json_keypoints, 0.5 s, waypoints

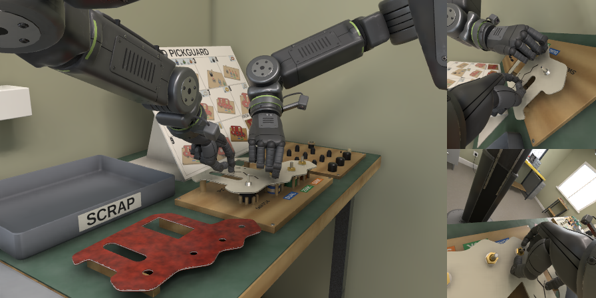R 438 -24 30, -5 4 -100, -79 61 7, 12, tips 14 22 91, 15 57 91, 5 36 62, -8 34 55, -18 33 50. L 496 78 34, 15 -3 -99, -32 94 -8, 0, tips 28 -66 80, 25 -93 101, 5 -33 54, -8 -32 50, -19 -32 46. Base. Camera -68 461 273, 78 -57 -26, -59 -81 1
{"right": {"points": [444.9, -29.4, 149.3, 451.1, -33.8, 28.5, 425.8, -14.4, 30.7], "thumb": [14.3, 22.0, 90.9], "index": [14.6, 56.6, 91.5], "middle": [5.3, 36.5, 62.2], "ring": [-8.5, 33.9, 55.4], "little": [-18.0, 32.7, 50.0]}, "left": {"points": [478.1, 81.8, 152.1, 492.9, 87.9, 32.8, 499.3, 69.0, 34.3], "thumb": [27.5, -65.7, 79.8], "index": [24.6, -92.9, 100.9], "middle": [4.6, -33.3, 54.1], "ring": [-8.3, -31.9, 49.6], "little": [-18.5, -32.0, 45.9]}, "base": [0.0, 0.0, 0.000]}

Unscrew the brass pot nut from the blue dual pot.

{"right": {"points": [439.8, -34.9, 149.3, 440.6, -38.5, 28.8, 439.3, -15.7, 30.3], "thumb": [15.2, 29.2, 88.5], "index": [15.6, 49.8, 89.0], "middle": [5.3, 36.4, 59.9], "ring": [-8.5, 33.7, 53.0], "little": [-18.0, 32.7, 47.6]}, "left": {"points": [478.0, 81.1, 151.5, 492.7, 87.8, 32.2, 499.2, 68.6, 33.6], "thumb": [27.5, -65.8, 79.6], "index": [24.5, -92.8, 101.8], "middle": [4.6, -33.3, 54.0], "ring": [-8.4, -32.0, 49.5], "little": [-18.4, -31.6, 46.3]}}
